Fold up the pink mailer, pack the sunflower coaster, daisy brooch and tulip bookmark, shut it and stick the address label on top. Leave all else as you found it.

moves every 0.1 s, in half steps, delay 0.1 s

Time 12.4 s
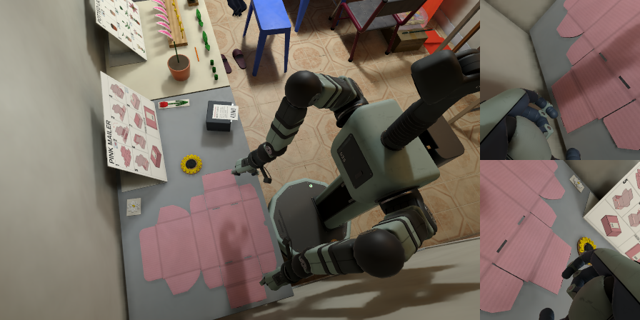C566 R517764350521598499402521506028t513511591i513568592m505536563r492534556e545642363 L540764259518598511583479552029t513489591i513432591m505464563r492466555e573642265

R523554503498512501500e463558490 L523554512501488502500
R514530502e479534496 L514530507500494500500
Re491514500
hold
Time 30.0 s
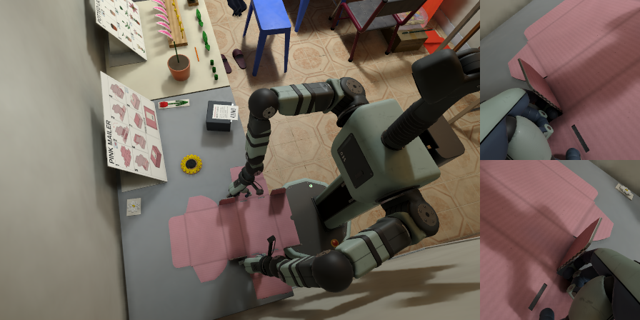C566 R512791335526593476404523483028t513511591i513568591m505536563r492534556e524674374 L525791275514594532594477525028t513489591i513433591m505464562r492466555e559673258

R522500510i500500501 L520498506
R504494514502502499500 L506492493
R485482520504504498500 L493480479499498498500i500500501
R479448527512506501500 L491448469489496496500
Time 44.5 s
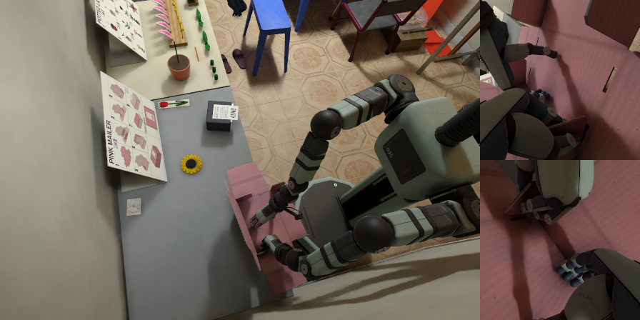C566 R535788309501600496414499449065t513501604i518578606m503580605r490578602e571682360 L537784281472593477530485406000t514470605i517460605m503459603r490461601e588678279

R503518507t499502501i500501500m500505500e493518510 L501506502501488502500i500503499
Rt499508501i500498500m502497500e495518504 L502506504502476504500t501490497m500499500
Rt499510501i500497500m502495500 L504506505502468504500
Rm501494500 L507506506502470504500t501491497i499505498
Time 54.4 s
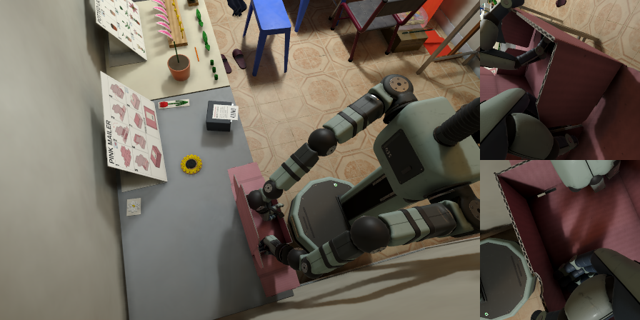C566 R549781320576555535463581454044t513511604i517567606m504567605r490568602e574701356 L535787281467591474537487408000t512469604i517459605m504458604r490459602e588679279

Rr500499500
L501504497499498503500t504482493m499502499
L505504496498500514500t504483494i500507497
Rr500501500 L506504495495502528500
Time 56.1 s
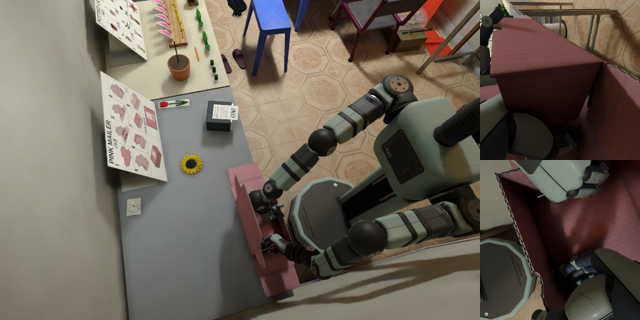C566 R549782319576555535463581454043t513512604i517566606m504567605r490568602e574701356 L536787282439574472537496407000t512469605i517459605m503458605r490460602e588684278

R522506499501508497500 L509512500498510501500
R525506498501508497500r500499500 L509512500498510501500t505485494i500505498r500503498
R525506498501508497500 L509512500501510502500
R523506498501508497500 L507512501501508502500
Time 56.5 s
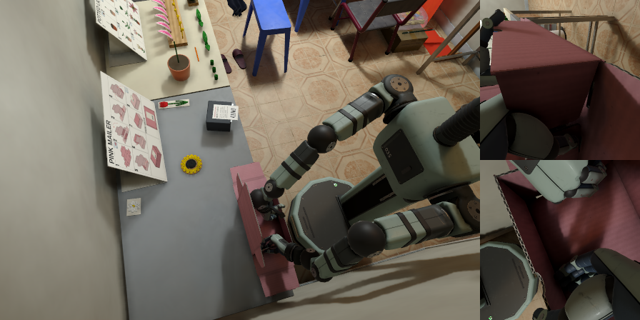C566 R551781319578555531460581457041t513514604i516567605m504567605r490569602e573696357 L536787282438575476531496405000t512470605i518459605m503458605r490460602e588685277

R519508498r500501500
L506512499498504501500
hold
Rr500499500
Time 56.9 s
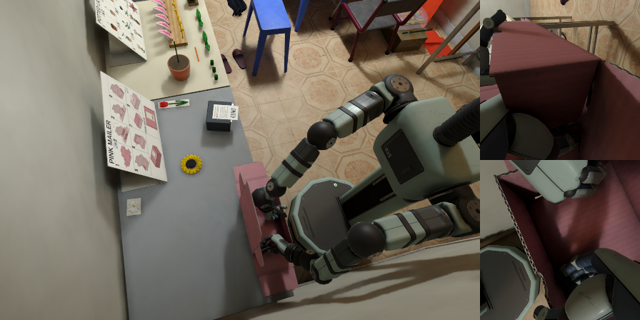C566 R552781319578556527457580459039t514516604i516567605m504567605r490568602e572693358 L536787283437575479528496404000t513470604i518459605m503458604r489461601e588686277

Rt500515497r500499500
R513506499t500507501i501498501m500504501r500503500
Rt499490503i501509502m499512501r500512501
Rt499479501i502514501m499517501r500514500
Rt499479498i502518498m500514499r500513500
Rt500483496i502514497m500513499r500512499
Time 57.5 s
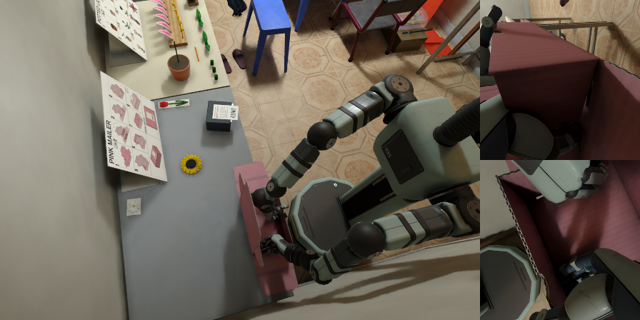C566 R553781318579555528458581459056t513506607i516575607m503574606r489575603e572694358 L536787282437575479527496404000t513470604i518459605m503458604r489461601e588686277

R507506501498500496500t500493498i501509498m500514498r500514498
Rt500499500i501508498m500514498r500514498
R506510499i501508498m500514498r501515497
Rm500514498r501516497 Lt505485495m500502499
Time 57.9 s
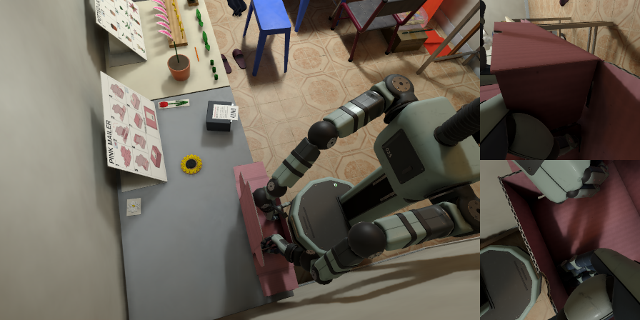C566 R553781319579555527458581459077t513492604i517582606m503580606r489579603e572693358 L536787282436574479527496404000t513470604i518459605m503458604r489461601e588686277

Ri501508497m500515497r501517496
Ri501508497m500515497r501518496
R503508501497498499500i500508497m500516497r501519495
R493496510493498510500i500508497m500516497r501519494
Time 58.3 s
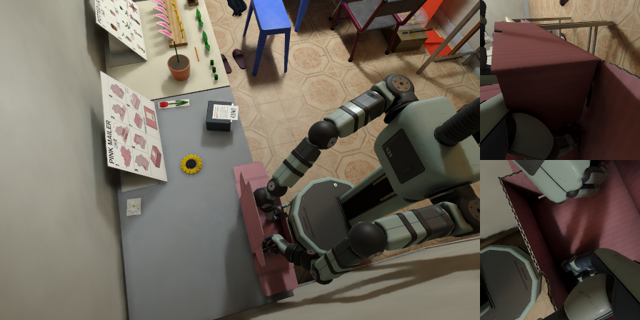C566 R554780319579555527458581459077t512493604i518584606m504581605r489580603e572693358 L536787283436574479527496404000t513470604i518459605m503459604r489461601e588686277

R483482521486498522500m500516497r501520494
R483466530483502530500i500502499r500518494 L506512499500500500500
R491456535481506530500i500498500m499504499r499510496
R498452534483510530500i500498501m499492502r499492503
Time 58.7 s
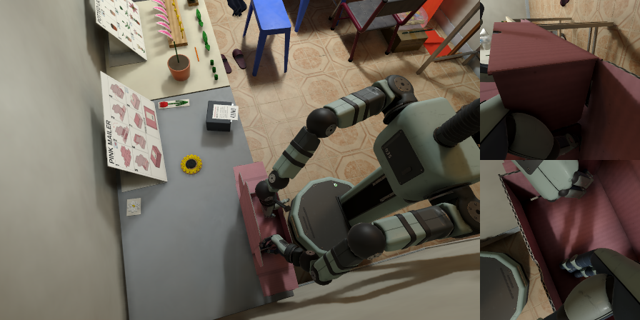C566 R550777322570568523447571453081t512493604i518588605m504597603r491599598e568680365 L536787282437575479527496404000t513470604i518459605m503459604r489461601e588686277

R499456533483512530500m500489503r499487505
R499460533483514530500m500490502r499487504
R499464533484516527500i500501500r500493502
R499470538485520526500
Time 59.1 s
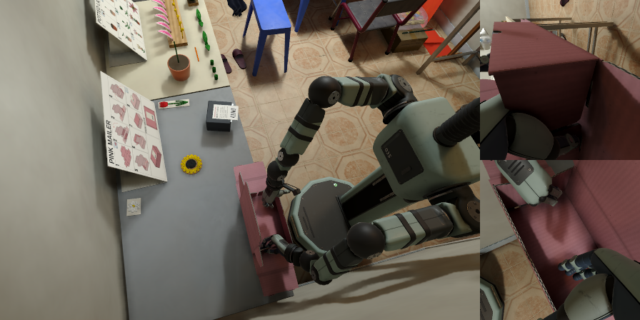C566 R549768329554584507429550450081t512493604i518586605m503588605r490589602e568663380 L536787282437575479527496404000t513470604i518459605m503459604r489461601e588686277

R498476540485522524500
R498484545486524524500
R500492548489526520500
R501500550492530517500
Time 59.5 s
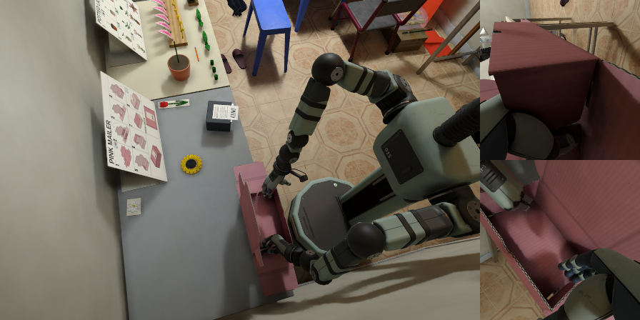C566 R548763337537592490414530458080t512493604i518586605m503586605r490586602e569655392 L536787282437575479527496404000t513470605i518459605m503459604r489461601e588686277

R499504551494532516500
R499508553493532514500
R500510555493534514500
R499516557494534511500
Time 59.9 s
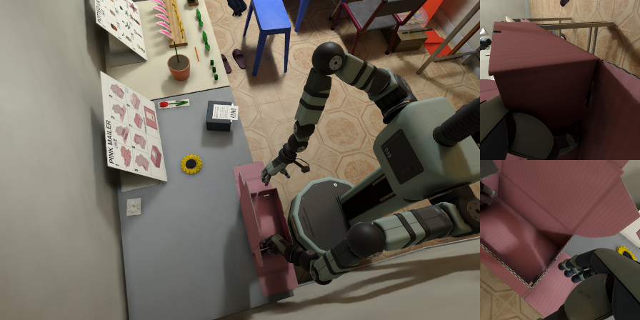C566 R547764347522595478404517478080t512493604i518586605m503586605r490586602e570654401 L536787282437575479527496404000t513470605i518459605m503459604r489461601e588686277

R500524559494534511500
R500538568493534510500
R500548574493534508500
R500556579492534506500
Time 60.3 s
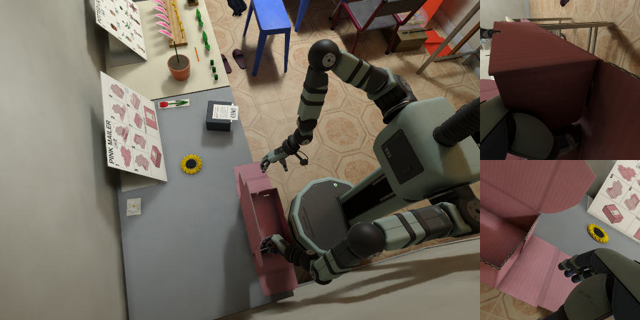C566 R546769361507595469400509502080t512493604i518586605m503586605r490586602e568659407 L536787282437575479527496404000t513470605i518459605m503459604r489461601e588686277

R502556574494532505500
R501536546497520503500
R500512515498508501500
hold
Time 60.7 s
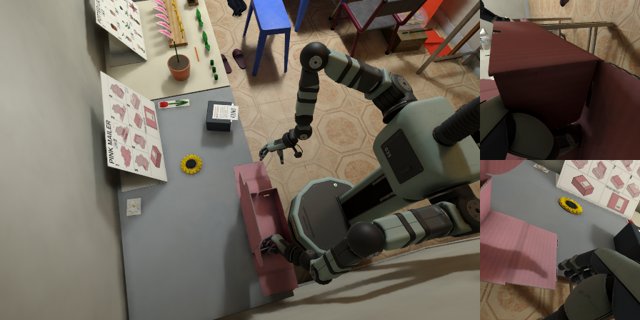C566 R545779375497593465403506523080t512493604i518586605m503586605r490586602e566670416 L536787283437575479527496404000t513470605i518459605m503459604r489461601e588686277

hold
hold
hold
R501498497
R499498494
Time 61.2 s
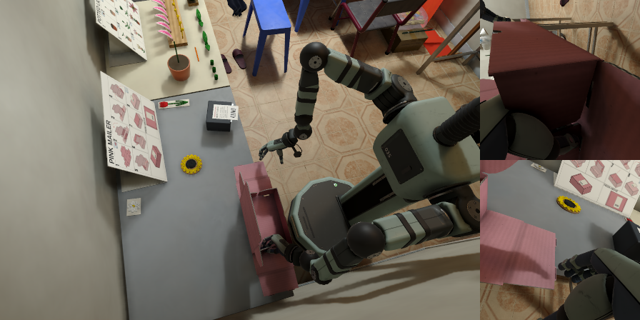C566 R545780375497593464403506524080t512493604i518586605m503586605r490586602e566670416 L536787283437575479527496404000t513470604i518459605m503459604r489461601e588686277

hold
Lt504484494i499506498m501502498
hold
hold
R502516519499510503500
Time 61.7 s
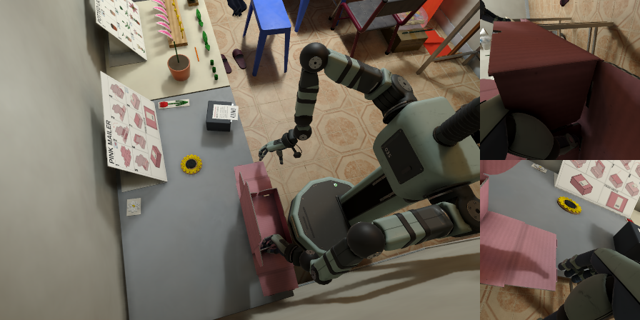C566 R545779374497593464403506524080t512493604i518586605m503586605r490586602e566670416 L536787283437575479527496404000t513470604i518459605m504459604r489460601e588686277

R503534536497518503500
R504552529496514502500
R503560512498508501500
R504554498
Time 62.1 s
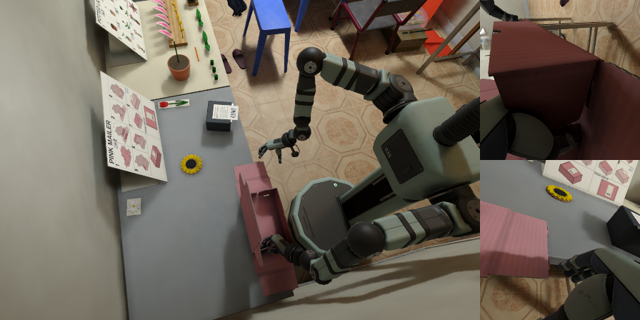C566 R545788380493593463406506533080t512493604i518586605m503586605r490586602e565676418 L536787283437575479527496404000t513470604i518459605m504459604r489460601e588686277

R504542489
R506522480
R507504473501498502500
R504480480500490504500
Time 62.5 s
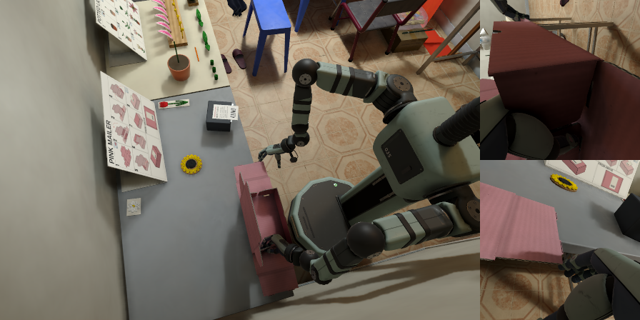C566 R545795377492593463406505534080t513493604i518586605m503586605r490586602e563685414 L536787283437575479527496404000t513469604i518458605m504459604r489460601e588686277

R502460495501482506500
R498448496502476510500
R497444493502474510500
R497444488503472512500i501498500
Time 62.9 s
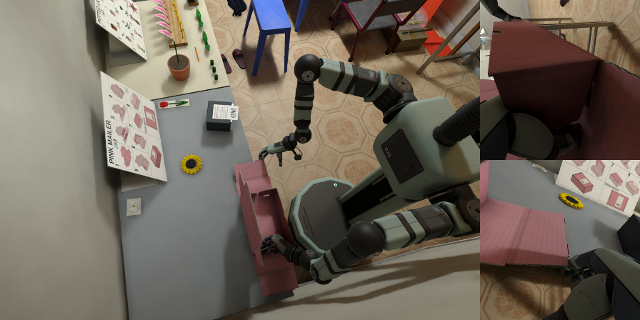C566 R545787376492593463402500521081t513493604i517587605m503586605r490586602e563679413 L536787283437575479527496404000t513469604i518458605m504459604r489460601e588686277

R497444484504470514500
R499446478505468515500i502499500
R499450474506466517500e507474506
R500454470506466519500
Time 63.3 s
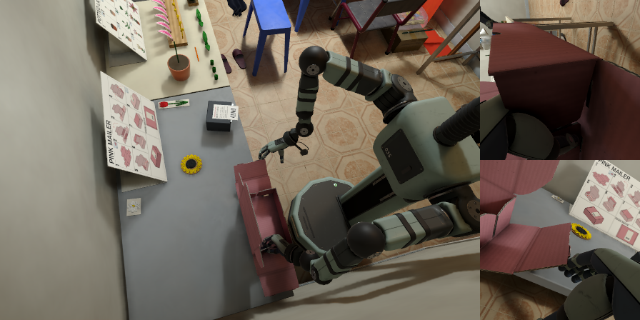C566 R545776372491593464401489498080t513493604i517585605m503586605r490586602e565670412 L536787282437575479527496404000t513469604i518458605m504459604r489461601e588686277

R501456462508466518500
R499460454509466520500i501501500
R501464447509464520500
R500470445508466518500
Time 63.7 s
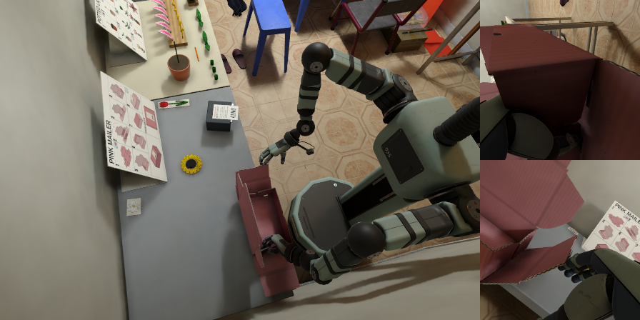C566 R544767364486593466407476473080t513493604i518585605m503586605r490586602e566666411 L536787282437575479527496404000t513469604i518458605m504459603r489461601e588686277

R500476445510466517500
R498484446510466517500i500501500
R497490444509466516500
R499496454507474515500
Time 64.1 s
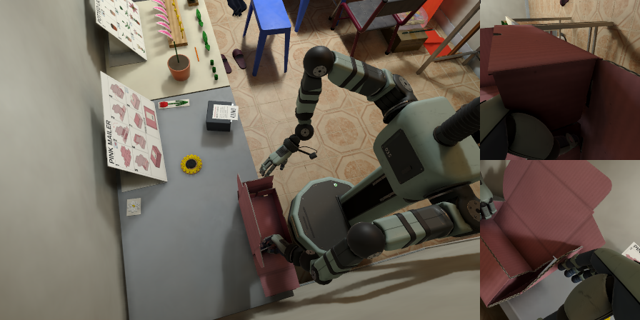C566 R543762352482593468420468449080t513493604i518585606m503586605r490586602e566663405 L536787282437575479527496404000t513469604i518458605m504459603r489461601e588686277

R500502465506480513500i500501500
R499504472502482510500 Lt504484494i499508497m500502499
R499504472502482510500
R498508475502482510500i501502499
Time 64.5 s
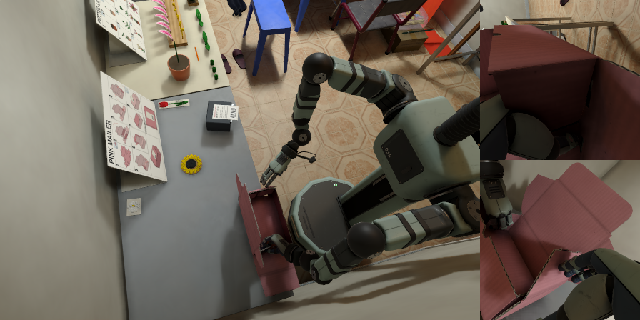C566 R543762346479593469431463437080t513493604i517585606m503586605r490586602e565664400 L536787282437575479527496404000t513469604i518458605m504459603r489461601e588686277

R497510477505482511500
R495510478505482511500i502504499
R497510479504484509500
R498508486502490505500i502506498
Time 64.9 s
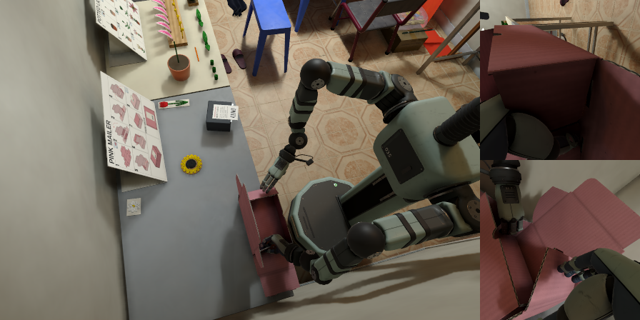C566 R541764341476592468445460427079t513493604i517583606m503586605r490586602e564668397 L536787283437575479527496404000t513469604i518458605m504459603r489461601e588686277

Ri502504498
R502500499
hold
R502502499500498500500t500502500i501502499m500497500r500498500
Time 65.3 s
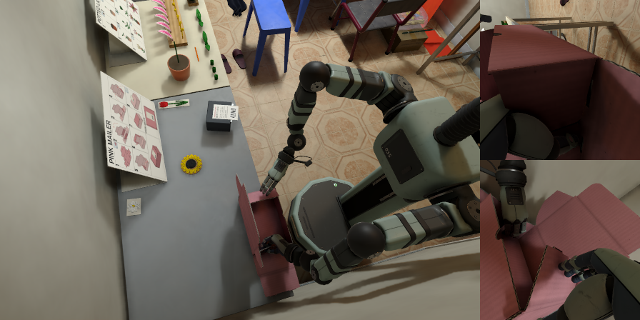C566 R541765340475591468447459425080t513493604i518586605m503586605r490586602e564669396 L536787282437574479527496404000t513469604i518458605m504459603r489461601e588686277

R496506495502490504500t500505500i500497500m500494500r500495500
R490510493504484509500t500505500i500497500
R487510490505480511500t500504500i500498500m500494500r500495500
R487512490505478511500t500504500i500500499m500494500r500495500
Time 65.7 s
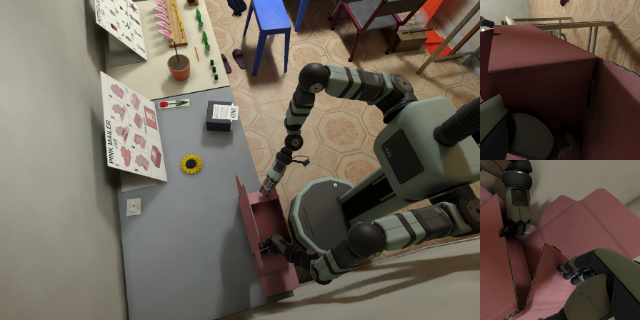C566 R540766339474591466455458421071t513498605i517582606m503581605r490582602e563670395 L536787282437574479527496404000t513469604i518458605m504459603r489461601e588686277

R490514491505480511500t500505500m500495500r500495500
R492514493505482511500i500506498m500495500r500495500
R495512494505484511500t500505500i500507498m500495500r500495500
R495512494505484511500t500505500m500495500r500495500
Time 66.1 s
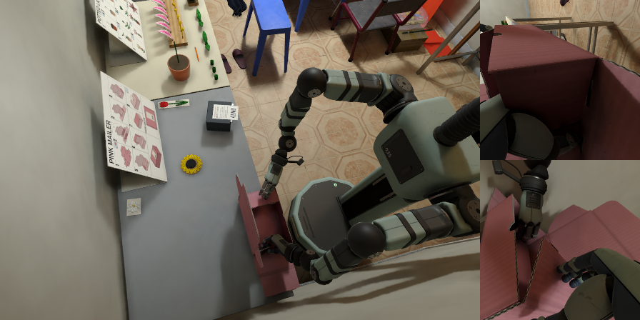C566 R537769337472589465471457414063t513503605i517581607m503574605r490576602e562674394 L536787282437574479527496404000t513469604i518458605m504459603r489461601e588686277

R494514492507484510500m500495500r500495500
R494514492507484510500t500504500m500495500r500495500
R495512494505484511500t500504500m500495500r500495500
R495512494508482512500t500504500m500495500r500495500
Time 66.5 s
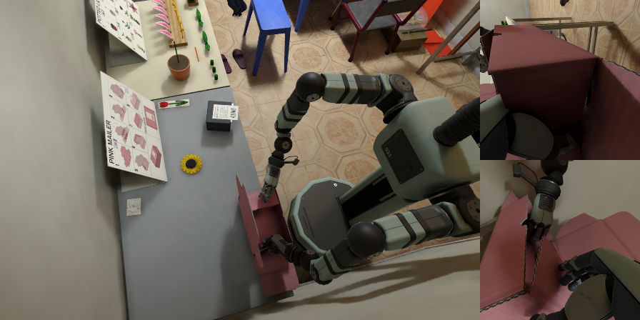C566 R536771336469588465485458410057t513508605i517585606m503569605r490570602e562677392 L536787282437574479527496404000t513469604i518458605m504459603r489461601e588686277

R493518494512478512500t500504500m500496501r500495500
R492522493519474513500t500504500m500496501r500495500
R492524493525476513500t500504500m500496501r500495500
R491524491529478511500m500501501r500495500
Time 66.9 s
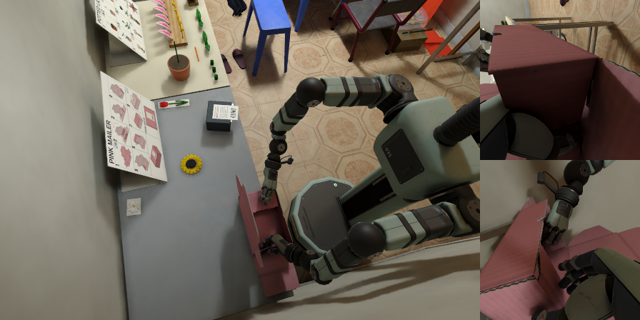C566 R534775334466588467504467406050t513512605i517585605m503564605r490564602e562678388 L536787282437574479527496404000t513469604i518458605m504459604r489461601e588686277

R490526493531480506500t500499500m500500501r500501500
R489526496531482501500t500506499i500498501m500499500r500508500
R488524499529486496500
R489522500525488493500
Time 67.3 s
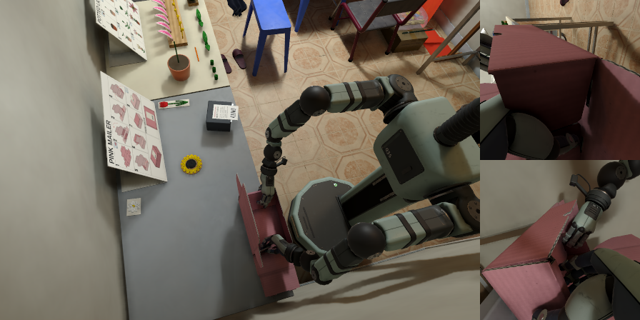C566 R532780333467592481520488403049t513514604i517585606m503565606r490566602e564677379 L536787282437574479527496404000t513469604i518458605m504459604r489461601e588686277

R492520501519494489500t500505499i500498500m500496499r500501500
R492516501514500487500t500504500
R493514503510502487500i500498500m500495499
R494512505505500487500t500504500i500498501r500498500 Lt503484494i498509496m500501500r501502499
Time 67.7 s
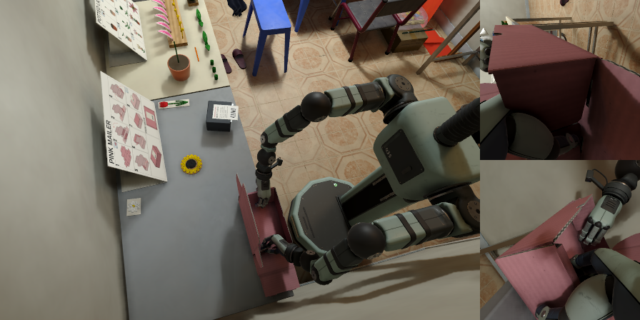C566 R531784334475597493523498403042t513518604i517582606m503563605r490569602e565679375 L536787282437574479527496404000t513469604i518458605m504459604r489461601e588686277

R497510508503500492500t500505499i500497500m500496500
R498506510t500506499i500496500m500496500
R498504510t501506499i500496500r500499500 Li500508497r500501500
R498502510t501506499i500496500m500496500r500498500
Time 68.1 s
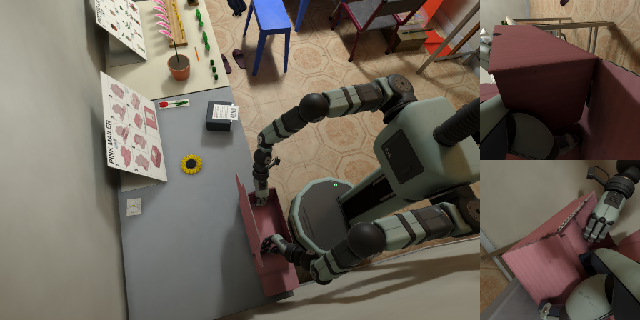C566 R530786336480598494523499403033t513523603i517578606m503559604r490567602e564681376 L536787282437575479527496404000t513469604i517458605m504458604r490461601e588686277

R500500509t501507499i500496500m500495500r500497500
R500498509t500507498i500495500m500494499 Li499509496r501503499
Rt500507498i500495500m501494499r500497500
Rt500507498i500494500m501493499r500497500
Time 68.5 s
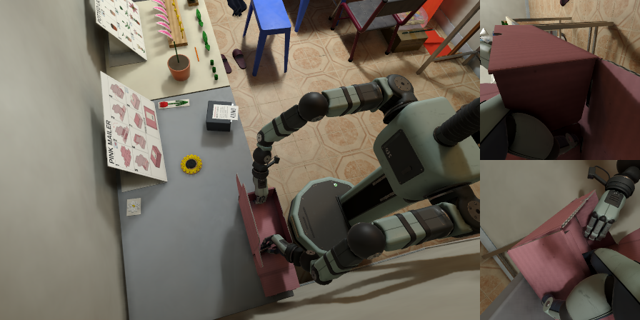C566 R529786337480598494523499403021t514531602i517573606m503557605r490565602e564682377 L536787282437575479527496404000t513469604i518458606m504458604r490460602e588686277

Rt501506498i500495499r500497500
Rt501507498i500495499m500492498r500497500 L502498499500500500500
Rt501509497i500494499m500490497r500496500
Rt501512496i500494499m500489497r500495500
